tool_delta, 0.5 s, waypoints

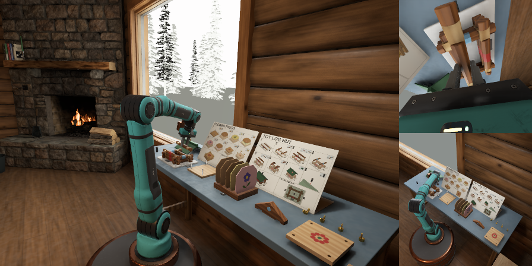R -95 414 1504, -26 94 22, -86 -11 -50, 23. Base. Camera 540, 1 21 98, 100 -3 0

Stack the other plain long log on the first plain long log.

R459473548496500490477
